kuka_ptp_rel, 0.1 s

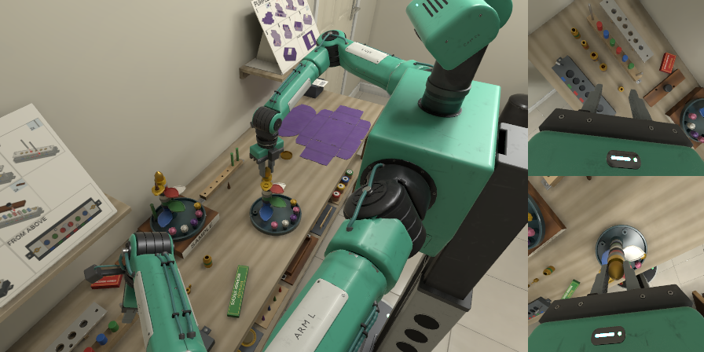R joints 90 30 -109 112 83 -72 -75, 492 -84 208, 0 1 -100, -37 -93 -1, 27. L joints 53 83 -66 117 55 -75 -100, 514 515 254, 33 27 -90, 65 -76 1, 51. Torso joints 777. Base. Camera 72 670 975, 37 -64 -67, -87 -49 0

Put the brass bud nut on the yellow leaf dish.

R: PTP_REL {A1 0.34, A2 -0.26, A3 -0.56, A4 -0.20, A5 0.36, A6 0.44, A7 -11.59}
R: GRIP(21.4)
L: PTP_REL {A1 -0.04, A2 -0.02, A3 -0.04, A4 -0.03, A5 -0.05, A6 0.06, A7 0.02}
